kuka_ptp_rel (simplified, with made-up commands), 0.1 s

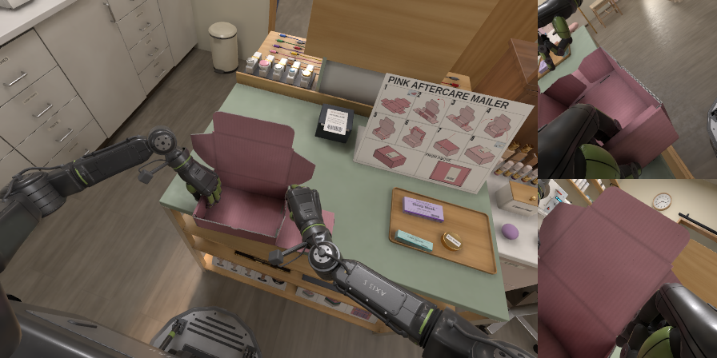R joints 79 61 -113 119 -34 -32 114, 505 -139 957, 53 33 -78, 66 41 62, 0, tips 21 44 80, 17 48 124, 6 43 75, -10 40 66, -22 39 60. L joints 51 35 -57 88 92 -77 -52, 447 97 882, -10 -1 -99, 7 100 -2, 4, tips 16 -40 124, 21 -60 125, 4 -58 125, -12 -56 121, -28 -59 109. Torso joints 456. Base. Camera 146 -167 1580, 54 13 -83, 32 -95 5

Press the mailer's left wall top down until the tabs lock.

R: PTP_REL {A1 -0.52, A2 0.04, A3 0.45, A4 -0.36, A5 -1.03, A6 0.56, A7 0.69}
L: GRIP(0.0)
